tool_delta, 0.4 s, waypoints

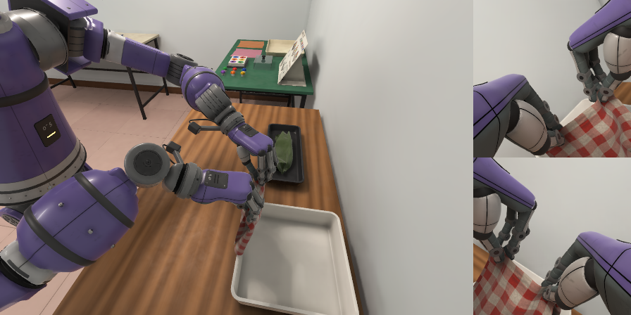R 26 384 282, 41 91 5, 91 -41 -7, 0, tips 15 41 124, 21 52 126, 2 50 124, -13 47 122. L 59 385 363, 26 91 -32, -72 41 56, 0, tips 17 -36 125, 21 -49 125, 8 -49 125, -12 -47 122. Base. Camera 1395, 0 66 75, 100 0 0

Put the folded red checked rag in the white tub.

R453616572483510480500t506537478i497475487m502491495r500500500 L457397565521491485500t504460478i497524487m497510494r500500500 B500500500
